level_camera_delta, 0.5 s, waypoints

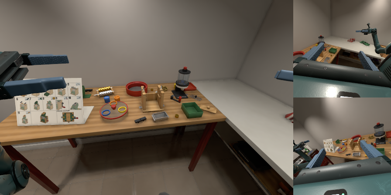R 349 110 268, -67 7 74, 73 25 64, 110. L -190 84 239, 90 7 44, 43 12 -90, 110. Base. Camera 1437, 0 55 83, 100 0 0

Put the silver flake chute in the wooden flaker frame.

R502501503500500500500 L502500503500500500500 B600454561
